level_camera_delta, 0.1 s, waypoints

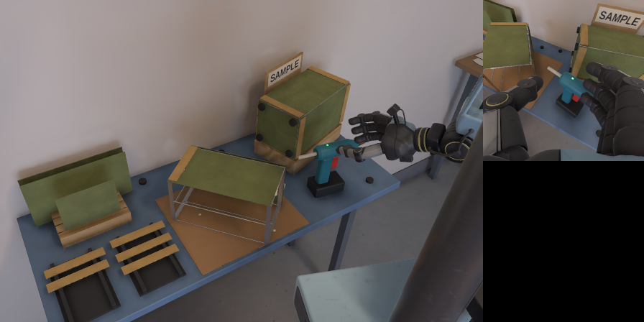R 320 726 936, -73 43 53, 56 -7 83, 69, tips 0 -47 177, 30 45 179, 0 45 178, -30 45 178. Base. Camera 986, 2 65 76, 100 -3 0

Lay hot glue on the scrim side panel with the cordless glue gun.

R512572491503523513501t500500500i500500500m500500500r500500500 B499500500
